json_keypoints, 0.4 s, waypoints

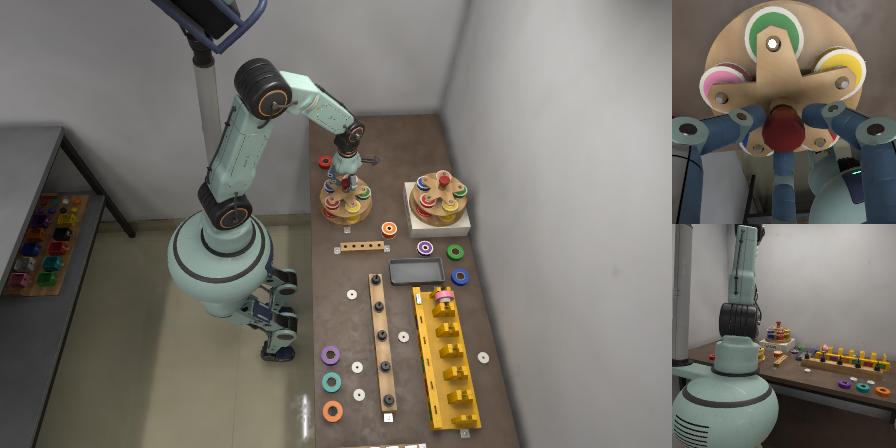R 324 182 133, 0 -1 -100, -61 -79 1, 34, tips 0 -25 147, 22 12 147, -22 12 147. Base. Camera 243 -727 1290, 3 54 -84, 100 -5 0
{"arm": {"points": [324.9, 182.3, 252.8, 340.8, 202.9, 132.6, 308.0, 160.2, 133.0], "thumb": [0.0, -25.1, 146.9], "index": [22.0, 11.9, 146.8], "middle": [-21.6, 12.1, 146.9]}, "base": [0.0, 0.0, 0.000]}

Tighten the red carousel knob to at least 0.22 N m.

{"arm": {"points": [324.8, 182.2, 252.5, 337.5, 207.6, 132.3, 311.6, 155.0, 132.8], "thumb": [0.0, -26.9, 147.0], "index": [24.1, 13.1, 146.9], "middle": [-23.9, 13.8, 147.0]}, "base": [0.0, 0.2, 0.000]}
